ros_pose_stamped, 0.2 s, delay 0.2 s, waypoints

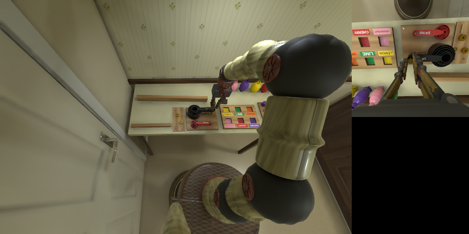R 529 2 114, -1 -1 -100, -12 99 -1, 16. Camera 41 198 866, 46 4 -89, 10 -100 0
pose: {position: {x: 0.5292, y: 0.0018, z: 0.1136}, orientation: {x: 0.058, y: -0.998, z: 0.004, w: 0.004}}
gripper: {position: 0.0156}

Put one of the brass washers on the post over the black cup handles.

pose: {position: {x: 0.5292, y: 0.0025, z: 0.1082}, orientation: {x: 0.059, y: -0.998, z: 0.003, w: 0.003}}
gripper: {position: 0.0134}
